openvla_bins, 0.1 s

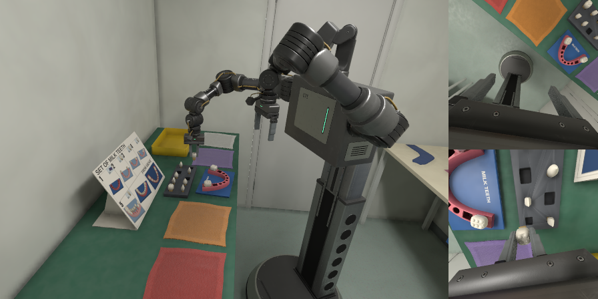R -170 28 1499, -6 90 43, -100 -2 -8, 25. L 156 -70 1049, -5 90 43, -33 -42 85, 110. Base. Camera 1588, 6 -90 -43

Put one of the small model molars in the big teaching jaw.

135 128 126 129 118 124 0 128 128 128 128 128 128 255 128 128 128
